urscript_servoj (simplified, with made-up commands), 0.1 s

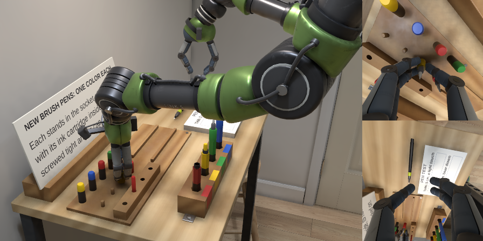R joints 19 2 99 23 -68 144, 525 -332 139, 0 1 -100, -97 -25 0, 30, tips 0 -24 145, 12 23 147, -12 23 146. L joints -11 17 63 31 -54 123, 581 76 29, -2 3 -100, 57 -82 -4, 7, tips 0 12 145, 12 -12 146, -12 -11 147. Torso joints 822. Base. Camera 194 777 585, 29 -83 -47, -94 -33 1
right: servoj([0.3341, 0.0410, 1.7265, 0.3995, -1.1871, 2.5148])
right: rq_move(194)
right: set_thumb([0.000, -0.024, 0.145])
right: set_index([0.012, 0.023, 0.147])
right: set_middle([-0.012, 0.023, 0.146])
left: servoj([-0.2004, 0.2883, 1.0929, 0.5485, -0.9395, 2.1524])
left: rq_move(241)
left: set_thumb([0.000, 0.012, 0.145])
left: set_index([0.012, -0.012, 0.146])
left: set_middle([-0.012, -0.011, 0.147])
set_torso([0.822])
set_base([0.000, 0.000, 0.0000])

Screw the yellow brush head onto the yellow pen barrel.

left: servoj([-0.2005, 0.2655, 1.2012, 0.5190, -1.0125, 2.2051])
left: rq_move(255)
left: set_thumb([0.000, 0.005, 0.142])
left: set_index([0.012, -0.006, 0.144])
left: set_middle([-0.012, -0.005, 0.145])
set_base([0.000, 0.000, 0.0002])
